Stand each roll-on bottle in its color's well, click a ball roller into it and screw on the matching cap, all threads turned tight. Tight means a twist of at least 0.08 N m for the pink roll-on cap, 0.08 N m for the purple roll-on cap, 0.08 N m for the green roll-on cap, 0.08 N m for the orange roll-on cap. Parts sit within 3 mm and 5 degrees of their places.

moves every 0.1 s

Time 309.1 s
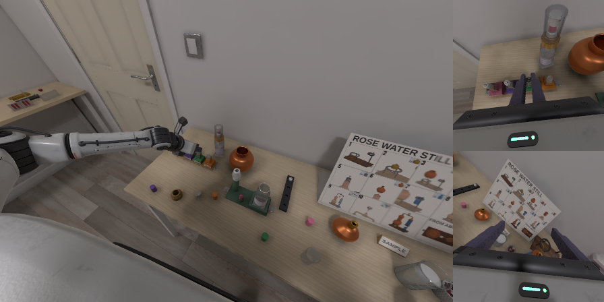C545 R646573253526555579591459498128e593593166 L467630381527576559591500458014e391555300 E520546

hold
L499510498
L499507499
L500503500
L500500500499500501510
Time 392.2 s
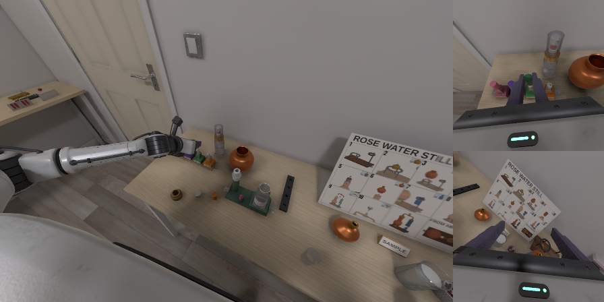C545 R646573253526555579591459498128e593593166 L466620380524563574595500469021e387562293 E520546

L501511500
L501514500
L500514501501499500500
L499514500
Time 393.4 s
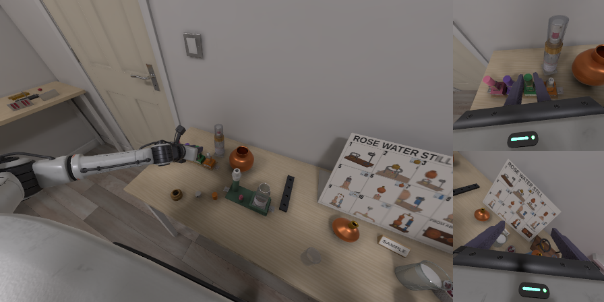C545 R646573253526555579591459498128e593593166 L467629380523563574595501470036e389566293 E520546

L500501500
hold
L500499500497500501500
L499500500491500502500
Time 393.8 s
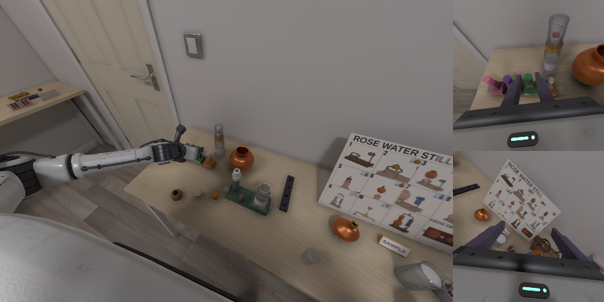C545 R646573253526555579591459498128e593593166 L467629380522566572595500470036e390566293 E520546

L499501500484500505500
L499501499477500508500
L500501498474500508500
L500501497472499508500
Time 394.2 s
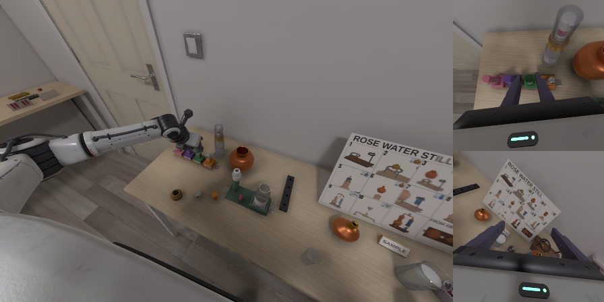C545 R646573253526555579591459498128e593593166 L466629380513588545596501470036e396561302 E520546

L500501497472495508500
L501501497472489507500
L501501496475478504500
L500500497480465501500
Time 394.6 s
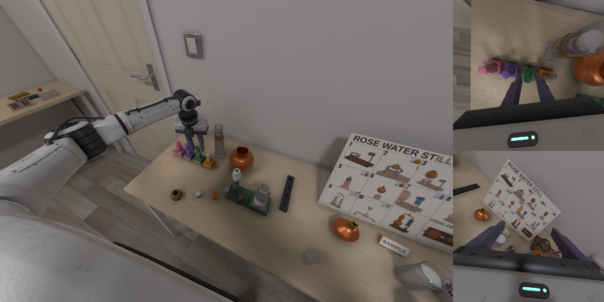C545 R646573253526555579591459498128e593593166 L466629379501600508600499495036e416560314 E520546

L499501499487456500500
L499501500495452500500
L499500500499451501500
L499500500500451500500
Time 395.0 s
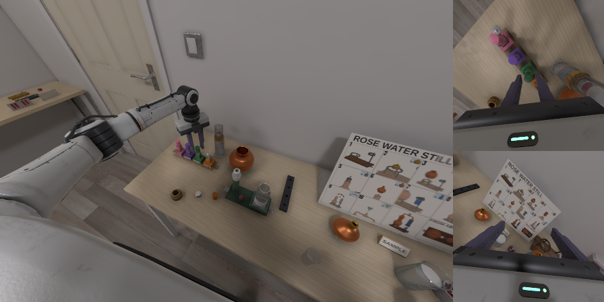C545 R646573253526555579591459498128e593593166 L466629379500600500583500556036e424560317 E520546

L499501500500450500500
L499501500500450501500
L500500500500451500500
L500500501501451500500e499502499
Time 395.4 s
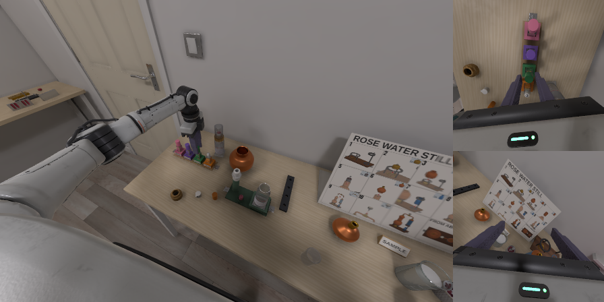C545 R646573253526555579591459498128e593593166 L466630379500600500513500599036e425562316 E520546

L500500500500451500500
L500500500500451500500
L500501500500450500500
L500500500500450500500
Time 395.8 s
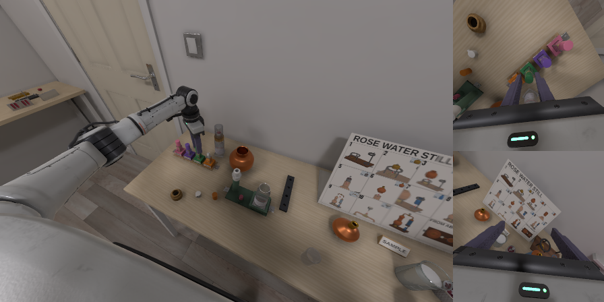C545 R646573253526555579591459498128e593593166 L466630379500600501449500586036e425564316 E520546

L500500500499451500500
L500500500500451500500e502502500
L500500500500451500500
L500500500500451500500
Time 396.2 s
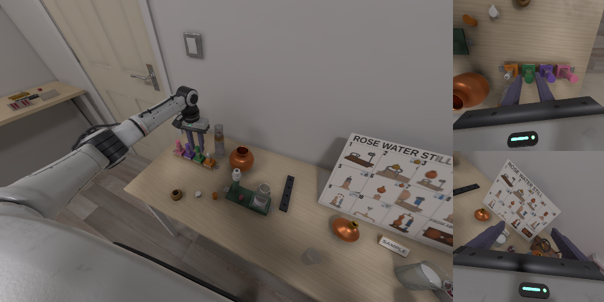C545 R646573253526555579591459498128e593593166 L466630379500600500402500519036e426566315 E520546

L500500500500450500500
L500500500500450500500
L500500500500451500500
L500501500500451500500e502503499
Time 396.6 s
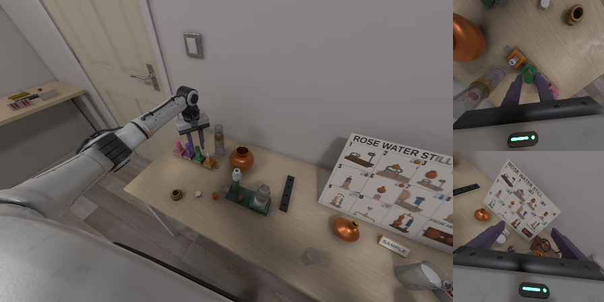C545 R646573253526555579591459498128e593593166 L466630379500600500416500446036e428568314 E520546

L500501500500456500500
L500499500500466500500
L500500500500478500479
L500500500500490500500
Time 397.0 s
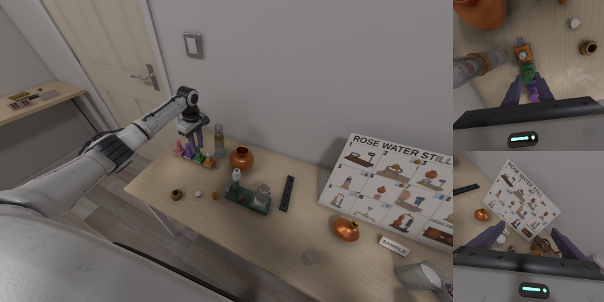C545 R646573253526555579591459498128e593593166 L466630379500600500448500415036e429569314 E520546

hold
hold
hold
hold
L500500500500511500492
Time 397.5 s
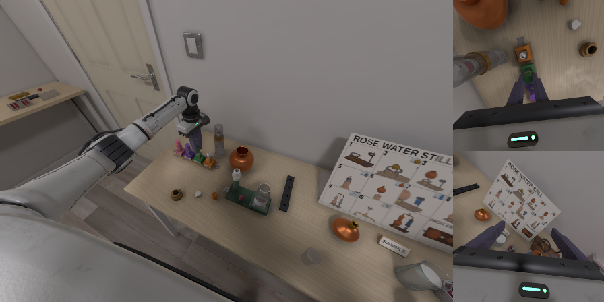C545 R646573253526555579591459498128e593593166 L466630379499600500448500415022e429569314 E520546

L500500500500530500500
L500500500500544500500
L500500500500551500500
L500500500500554499500
